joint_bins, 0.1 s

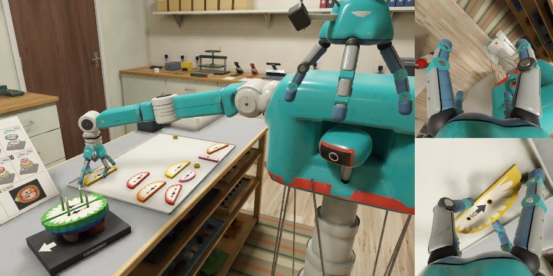R joints -7 76 9 30 -98 79 -155, 132 -846 16, -1 -1 -100, 3 -100 1, 47, tips 0 -30 122, 88 0 115, 0 30 121, -89 0 114. L joints 123 19 -62 55 -68 114 -20, 418 -18 457, 0 0 -100, 0 -100 0, 126, tips 0 73 123, 73 0 123, 0 -73 123, -73 0 123. Torso joints 415. Base. Camera 865 -6 550, -84 -42 -35, -45 89 1

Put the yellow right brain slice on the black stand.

121 131 131 135 131 130 132 65 128 128 128 128 128 128 128 128 128 129 128 129 128 128 128 128 128 128 128 255 128 128 128 128 128 128 128 128 128 128 128 128 128 128 128 128
